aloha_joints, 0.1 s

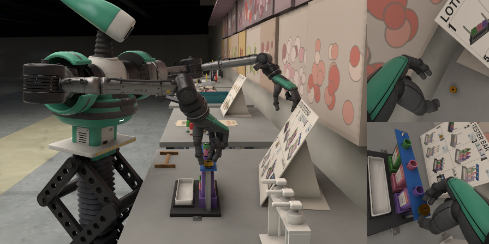R joints 105 63 -102 98 119 -59 -45, 496 -204 1010, -1 -1 -100, 31 95 -1, 32, tips 15 23 124, 24 70 125, 7 70 125, -10 40 66, -21 39 60. L joints 101 71 -88 76 95 -61 -8, 581 450 1062, 0 0 -100, -98 22 0, 52, tips 15 -13 124, 24 -80 125, 7 -81 125, -10 -40 66, -22 -39 60. Torso joints 282. Base. Camera 880 -1198 1297, -41 90 -17, 91 41 -1
[1.756, 1.241, -1.541, 1.332, 1.659, -1.062, -0.144, 0.55, 0.015, -0.013, 0.124, 0.024, -0.080, 0.125, 0.007, -0.081, 0.125, -0.010, -0.040, 0.066, -0.022, -0.039, 0.060, 1.839, 1.093, -1.786, 1.707, 2.083, -1.027, -0.787, 0.33, 0.015, 0.023, 0.124, 0.024, 0.070, 0.125, 0.007, 0.070, 0.125, -0.010, 0.040, 0.066, -0.021, 0.039, 0.060, 0.282, 0.000, 0.000, 0.000]

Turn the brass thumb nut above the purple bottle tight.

[1.769, 1.240, -1.564, 1.329, 1.668, -1.052, -0.147, 0.55, 0.015, -0.013, 0.124, 0.024, -0.080, 0.125, 0.007, -0.081, 0.125, -0.010, -0.040, 0.066, -0.022, -0.039, 0.060, 1.747, 0.928, -1.693, 1.449, 2.252, -1.351, -1.338, 0.33, 0.015, 0.023, 0.124, 0.024, 0.070, 0.125, 0.007, 0.069, 0.125, -0.010, 0.040, 0.066, -0.021, 0.039, 0.059, 0.284, 0.000, 0.000, 0.000]
